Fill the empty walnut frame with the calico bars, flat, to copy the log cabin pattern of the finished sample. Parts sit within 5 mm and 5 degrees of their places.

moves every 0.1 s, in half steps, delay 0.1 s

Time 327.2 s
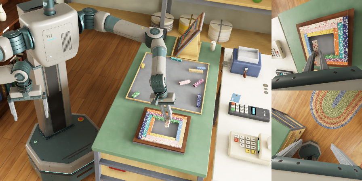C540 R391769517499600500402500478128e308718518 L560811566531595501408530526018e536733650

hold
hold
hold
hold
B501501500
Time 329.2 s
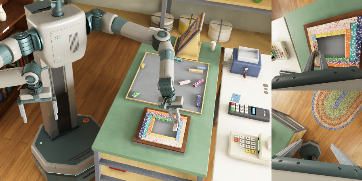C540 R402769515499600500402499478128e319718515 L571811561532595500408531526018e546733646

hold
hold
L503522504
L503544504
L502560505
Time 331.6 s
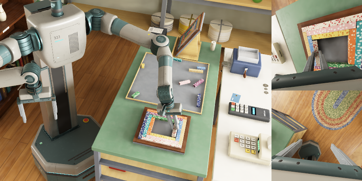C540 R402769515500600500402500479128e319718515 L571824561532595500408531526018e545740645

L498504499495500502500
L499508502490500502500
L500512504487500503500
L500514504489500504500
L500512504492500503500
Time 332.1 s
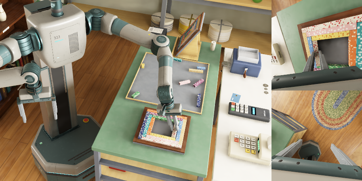C540 R402769515500600500402500479128e319718515 L571826561531595495408531524018e545742647

L501506503495500502500
L501502503
hold
hold
L499498502500500500511
hold
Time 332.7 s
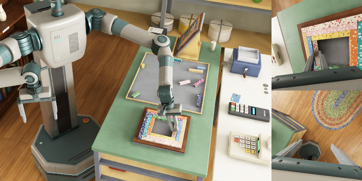C540 R402769515500600500402500479128e319718515 L571827561530595493408531523018e546743649

hold
hold
L501498503
L508496502
L518494500
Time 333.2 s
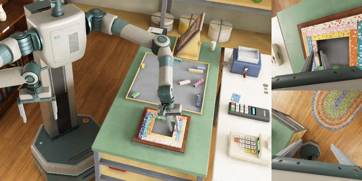C540 R402769515500600500402500479128e319718515 L571827561530595493408531523029e546743649

L518494500
L511496501
L498498504
L492494507
L495472515
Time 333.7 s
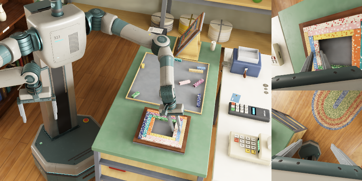C540 R402769515500600500402500479128e319718515 L573827561530595493408531523029e546743649

L507448526
L528430550500500504500
L545428575501500507500
L561438601503498513500
L568452613503498515500
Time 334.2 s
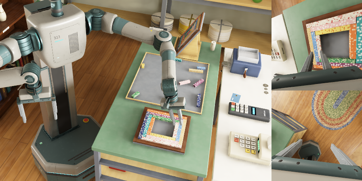C540 R402769515500600500402500479128e319718515 L576818567529596493407530523029e550738656

L573470622504498518500
L576482624504498518500
L575492626504498518500
L575496626505498516500
L575502626505498516500
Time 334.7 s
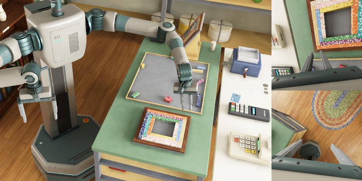C540 R402769515500600500402500479128e319718515 L590811591518598495404518523029e555735676

L577506627503498515500e507500562
L576514624503498515500
L575522621503498515500
L567534610503498515500
L557546596504498513500
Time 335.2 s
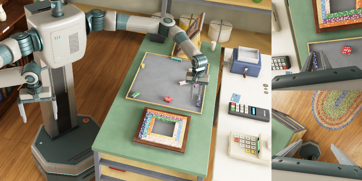C540 R402769515499600500402500479128e319719515 L605813616506600498403506522029e556735689

L541550570
L524550546503500504500
L513532522
L504518511
hold
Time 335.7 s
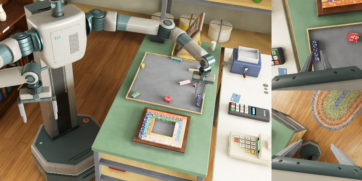C540 R402769515499600500402500479128e319719515 L614823630500600500402500521029e556740691

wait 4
L497496501
hold
hold
L498504499500498500497
L501512498500496500500
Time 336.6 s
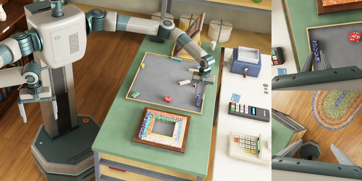C540 R402769515499600500402500479128e319719515 L614824630500600500402500521029e556740691

L501516498
L500514500
L498510499
L497510501
L497514501
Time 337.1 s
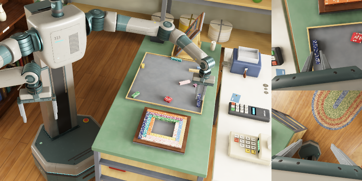C540 R402769515499600500402500479128e319719515 L614827630500600500402500520026e556742690

L497518501
L497514501
L497508501
L499502502
hold
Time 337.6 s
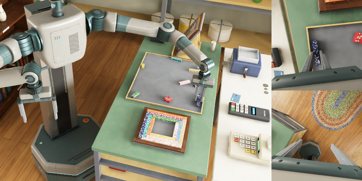C540 R402769515499600500402500479128e319719515 L614830630500600500402500520026e556743689

L499498502500500500474
L497498501
hold
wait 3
L497482501
L497466501
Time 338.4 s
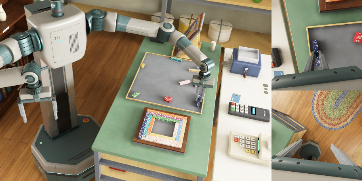C540 R402769515499600500402500479128e319719515 L614830630500600500402500520018e556743689

L496450498
L493446492500498500500
L485444477502490501500
L476446463504482500500
L467448450507470499500
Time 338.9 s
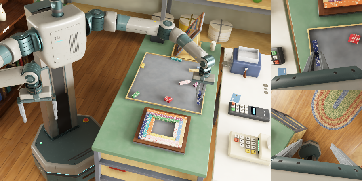C540 R402768515499600500402499479128e319719515 L613822628500600500402500518018e556740690

L457456442508462497500
L453464438510456498500
L449470436510454498500
L447476437511452496500
L447482437509452496500
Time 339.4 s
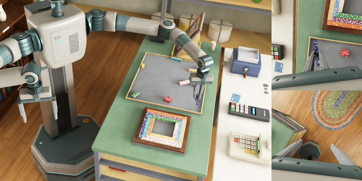C540 R402769515499600500402499479128e319719515 L606814617500600506400500493018e556736681

L444488438510452494500e488492436
L441492439509454496500e487490428
L439494440510454494500e484492429
L438496441510454494500
L436498445511454492500
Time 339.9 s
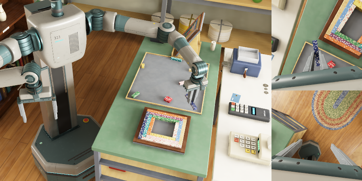C540 R402768515499600500402500479128e319718515 L595811603500599513408505461018e554733669

L433498446511454492500
L432498448509454491500
L431498449509454491500
L431502451509454491500
L428504452510454489500
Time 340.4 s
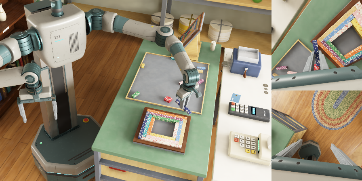C540 R402769515499600500402500479128e319718515 L582811592501598520426514434018e551734658

L428508457510454489500
L427512458509454487500
L428518461509454487500
L429524464509454487500
L435532469508458488500
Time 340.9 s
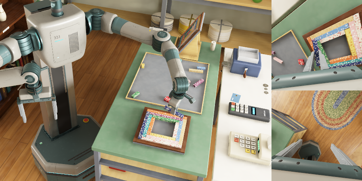C540 R402769515499600500402500479128e319718515 L568813582501596527452524415018e546735646

L445536476507464490500
L461536485505476494500
L475532492502488496500
L487522498
hold
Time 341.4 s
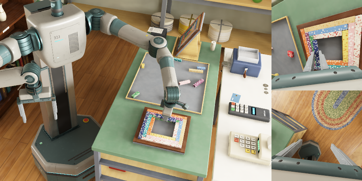C540 R402769515500600500402500479128e319718515 L558820577500595532474531408018e541740638

hold
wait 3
L501498503
L503498504
hold
hold
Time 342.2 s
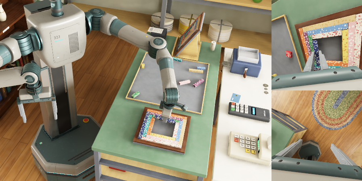C540 R402769515500600500402500479128e319718515 L557822576500595532474531408018e541740638

hold
L501506503498500490500
L503512504497500485500
L501520503497500485500
L501522503
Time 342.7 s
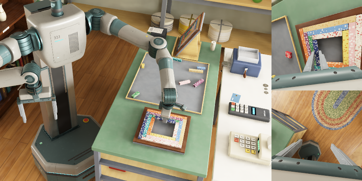C540 R402769515500600500402500479128e319718515 L558823576505595531476531408018e541740638

L500524504
L501520503
hold
hold
L498500504
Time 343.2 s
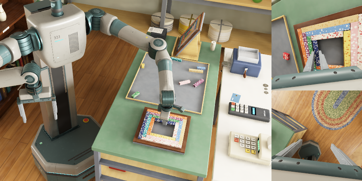C540 R402769515500600500402500479128e319718515 L558827577507595530477531408018e541742639

hold
hold
hold
L501498503498500499511
hold
hold
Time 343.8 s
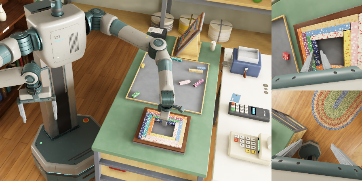C540 R402769515500600500402500479128e319718515 L558828577508595530477531408029e541743639

hold
L501498507
L503494517
L504492522
hold
L501496507
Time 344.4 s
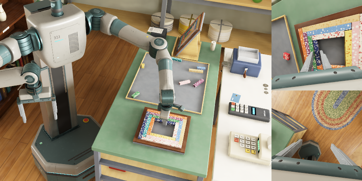C540 R402769515500600500402500479128e319718515 L558827578508595530477531408029e543742641

L498498495
L500484496
L509460505
L527438527498496499500
L549426554496488498500
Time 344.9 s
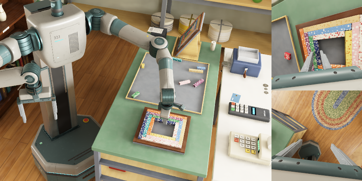C540 R402769515500600500402500479128e319718515 L558825578508595530477531408029e543741641

L568432577493480496500
L583444594489472495500
L591460604488466494500
L592476610488462494500
L592486614488460494500
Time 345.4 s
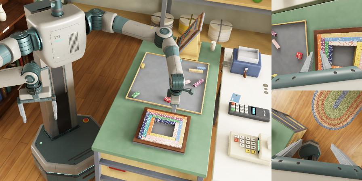C540 R402769515500600500402500479128e319718515 L571813592507596526491526404029e551734658

L589494617488460494500e524492616
L586496618487462495500
L584498621487462495500
L581500622487462495500
L579500623487460495500
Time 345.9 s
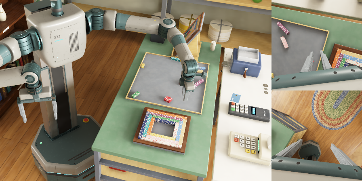C540 R402769515500600500402500479128e319718515 L589811616504598518518517403029e556732683

L575498626487460498500
L573498627487460498500
L569500629487460498500
L566502630487460498500
L564508631487462498500
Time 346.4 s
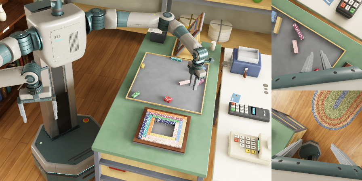C540 R402769515500600500402500479128e319718515 L605811641502599510545508411029e556733705

L559516631488462501500
L554528624488462501500
L547540611490466502500
L536548588493474501500
L523550561
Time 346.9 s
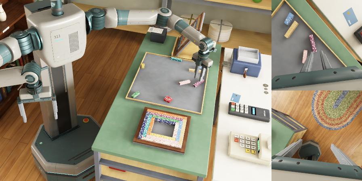C540 R402768515499600500402500479128e319718515 L617816667500600502567501426029e552735721

L513542536
hold
L499510506
hold
L496498503
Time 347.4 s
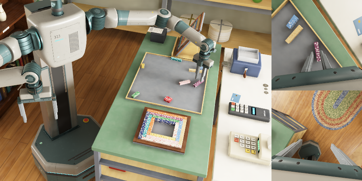C540 R402768515499600500402499479128e319718515 L620824675500600500572500430029e552738723

hold
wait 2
L496496498
L496496495
hold
L496496498
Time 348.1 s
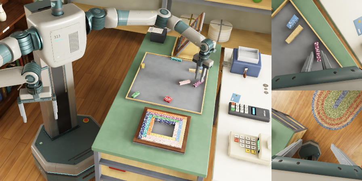C540 R402768515499600500402499479128e319718515 L620824675500600500572500430029e551737723

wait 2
L501506498
L505514496
L505522496
L501522498
L500522500
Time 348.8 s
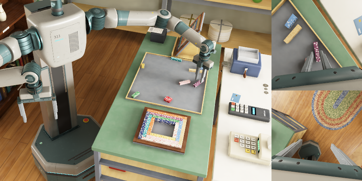C540 R402768515499600500402500479128e319718515 L620826674500600500571500430029e552738721

L497520501
L497514501
L497508501
hold
hold
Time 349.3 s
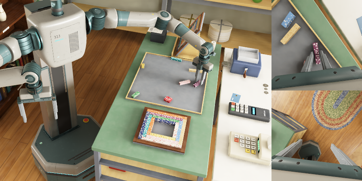C540 R402768515499600500402499479128e319718515 L621830674500600500572500430029e552740720

hold
L497496501500500500471
hold
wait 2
L498498499
Le502492492
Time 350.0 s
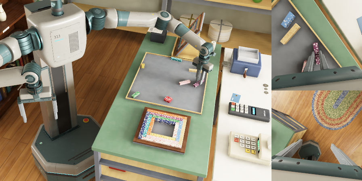C540 R402768515499600500402499479128e319718515 L621830674500600500572500430018e552740720

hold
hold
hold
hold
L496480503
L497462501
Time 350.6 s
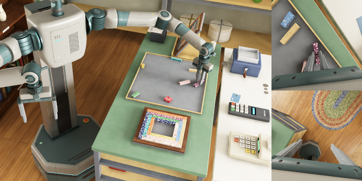C540 R402768515499600500402499479128e319718515 L621830674500600500571500430018e552739720

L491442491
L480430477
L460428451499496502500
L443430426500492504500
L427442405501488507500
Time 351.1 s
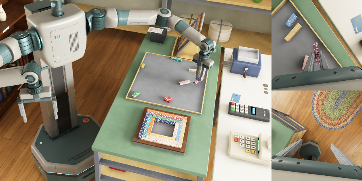C540 R402768515499600500402499479128e319718515 L618820671500600500572500430019e552735722

L417454390502486510500
L411470383501484512500
L408482381500482513500
L408490381500482513500
L406494380501482512500
